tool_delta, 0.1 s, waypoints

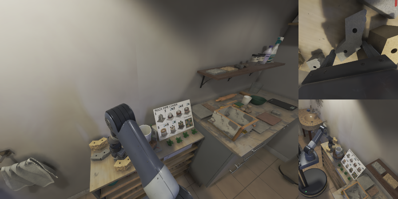R -227 798 410, 0 100 1, 89 0 -45, 86. Base. Camera 829, 0 54 84, 100 0 0

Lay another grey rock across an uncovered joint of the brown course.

R500500500500500501474 B500500500
